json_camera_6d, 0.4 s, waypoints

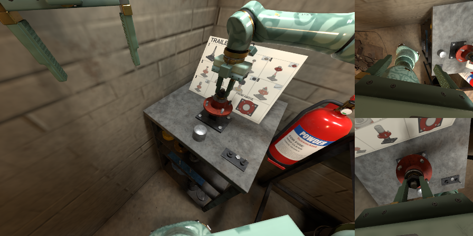R 177 -103 464, 0 68 74, 70 53 -48, 29. L -133 -93 205, 0 67 75, 89 -35 31, 110. Base. Camera 431, 0 -68 -73
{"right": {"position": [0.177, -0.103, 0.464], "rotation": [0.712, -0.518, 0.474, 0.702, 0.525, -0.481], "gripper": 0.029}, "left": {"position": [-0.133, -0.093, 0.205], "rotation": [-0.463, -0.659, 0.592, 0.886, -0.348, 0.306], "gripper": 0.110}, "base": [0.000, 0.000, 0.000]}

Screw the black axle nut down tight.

{"right": {"position": [0.176, -0.103, 0.463], "rotation": [0.997, 0.059, -0.043, -0.073, 0.730, -0.680], "gripper": 0.000}, "left": {"position": [-0.134, -0.093, 0.204], "rotation": [-0.464, -0.659, 0.592, 0.886, -0.348, 0.306], "gripper": 0.110}, "base": [0.000, 0.000, 0.000]}
